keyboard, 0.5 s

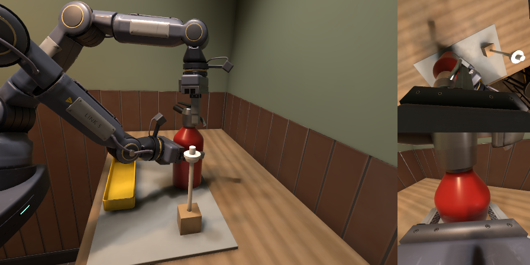R -11 285 644, 73 26 63, 65 0 -76, 93. L 2 171 592, 6 99 -15, -27 -13 -95, 0. Base. Camera 412, 2 33 94, 100 -6 0

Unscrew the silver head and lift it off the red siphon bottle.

R> f1 w1 x11 L> a26 r1 w93 i18 e16 j5
